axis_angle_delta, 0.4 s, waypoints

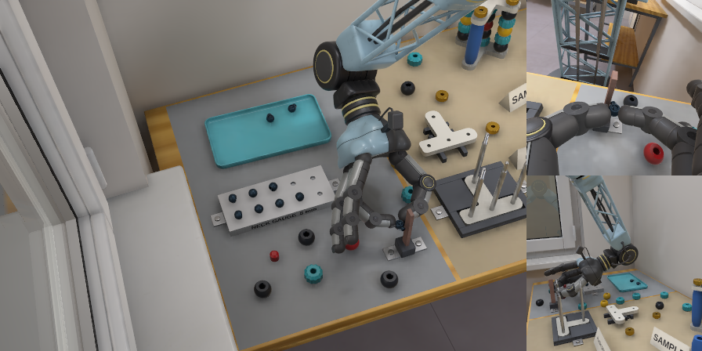R 498 206 842, -92 -6 -40, -14 98 16, 7, tips 0 -16 158, 30 95 176, 0 15 160, -30 95 176. Base. Camera -47 462 1715, 62 -6 -78, -19 -98 -8

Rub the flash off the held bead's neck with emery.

position: 0.2 0.2 -0.6; rotation: 0.05 -1.00 -0.03 0.2; gripper: 0.0; thumb: 0.0 0.9 -0.5; index: 0.0 0.0 0.0; middle: 0.0 -1.6 -0.9; ring: 0.0 0.0 0.0
base: 0.0 0.0 0.0
